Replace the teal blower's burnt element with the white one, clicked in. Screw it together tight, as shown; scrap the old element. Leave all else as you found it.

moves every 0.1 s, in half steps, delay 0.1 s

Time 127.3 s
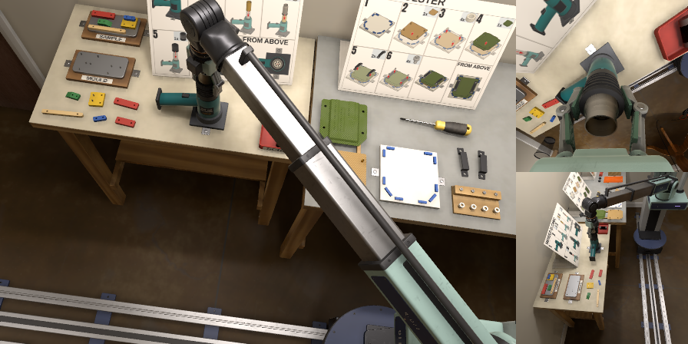C566 R483730409500600501561501421058e499679389

R502500500500664502500
R502498500500664502500
R502498500500664502500
R502498500500666502500
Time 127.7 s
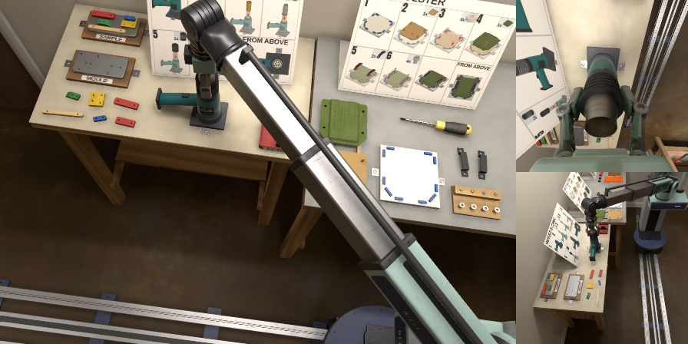C566 R483731409500600501487501401058e499679390

R502498498498666502500
R502498498498664502500
R502498498498664502500
R502498498499664504500
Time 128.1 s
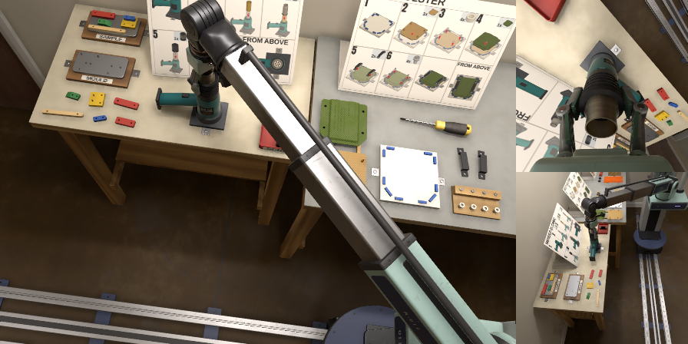C566 R483731409501600501414501449058e499679390

R502498498499664504500
R502498498499664506500
R502498498499664506500
R502498498499666506500
